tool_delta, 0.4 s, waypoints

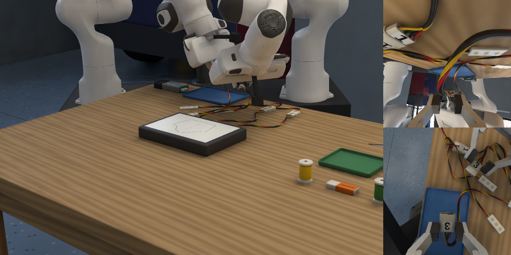R 68 436 1789, 37 89 -26, -56 0 -83, 23. L 124 446 1686, -20 69 69, -96 1 -28, 20. Camera 520, -1 32 95, 100 3 0

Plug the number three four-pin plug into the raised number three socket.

R517523503500500500477 L482491501463500465481
